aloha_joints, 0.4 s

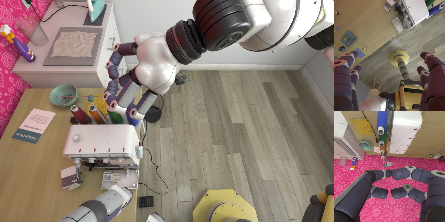R joints 113 19 -88 85 88 -56 -65, 860 107 1253, 55 53 -65, -73 68 -5, 0, tips 0 0 235, 29 18 173, -29 18 173, -29 -18 173. L joints -27 141 62 86 -45 109 -41, 565 369 1379, 0 0 -100, 11 -99 0, 202, tips 29 117 235, 29 -117 235, -29 -117 235, -29 117 235. Torso joints 560. Camera 565 224 1643, 29 -40 -87, -76 -65 5
[-0.477, 2.469, 1.082, 1.506, -0.782, 1.896, -0.708, 1.00, 0.029, 0.117, 0.235, 0.029, -0.117, 0.235, -0.029, -0.117, 0.235, -0.029, 0.117, 0.235, 1.965, 0.332, -1.530, 1.486, 1.542, -0.981, -1.129, 0.00, 0.000, 0.000, 0.235, 0.029, 0.018, 0.173, -0.029, 0.018, 0.173, -0.029, -0.018, 0.173, 0.560]

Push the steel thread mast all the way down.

[-0.477, 2.466, 1.082, 1.509, -0.781, 1.893, -0.707, 1.00, 0.029, 0.117, 0.235, 0.029, -0.117, 0.235, -0.029, -0.117, 0.235, -0.029, 0.117, 0.235, 1.930, 0.219, -1.544, 1.296, 1.531, -0.954, -1.197, 0.00, 0.000, -0.001, 0.235, 0.029, 0.018, 0.173, -0.029, 0.018, 0.173, -0.029, -0.018, 0.173, 0.560]
